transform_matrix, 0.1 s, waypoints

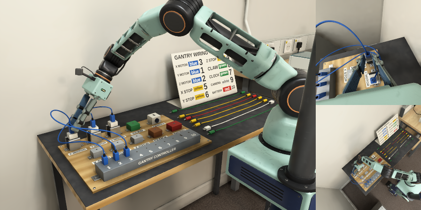R 566 419 99, -1 63 -78, 100 2 0, 24. Base. Camera -309 676 514, 76 -53 -37, -58 -82 -1
matrix: -0.021 1.000 -0.014 0.566 0.780 0.025 0.625 0.419 0.625 0.002 -0.780 0.099; gripper: 0.024
base: 0.000 0.000 0.000

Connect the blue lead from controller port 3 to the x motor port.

matrix: -0.020 1.000 -0.013 0.566 0.791 0.023 0.612 0.411 0.612 0.002 -0.791 0.109
